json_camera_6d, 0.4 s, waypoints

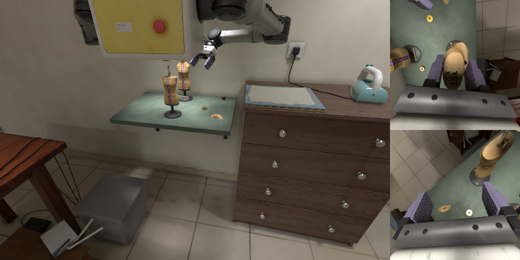R 26 -350 1028, -51 86 -8, -70 -35 62, 94. L -134 -394 1028, 39 87 29, -49 46 -74, 41. Base. Camera 1340, -3 -86 -51
{"right": {"position": [0.026, -0.350, 1.028], "rotation": [-0.502, -0.374, -0.780, -0.701, -0.353, 0.620], "gripper": 0.094}, "left": {"position": [-0.134, -0.394, 1.028], "rotation": [0.779, -0.147, -0.610, -0.490, 0.465, -0.738], "gripper": 0.041}, "base": [0.000, 0.000, 0.000]}

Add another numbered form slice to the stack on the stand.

{"right": {"position": [0.026, -0.350, 1.028], "rotation": [-0.502, -0.373, -0.780, -0.701, -0.353, 0.620], "gripper": 0.094}, "left": {"position": [-0.136, -0.370, 1.012], "rotation": [0.837, -0.219, -0.501, -0.350, 0.490, -0.798], "gripper": 0.040}, "base": [0.000, 0.000, 0.000]}
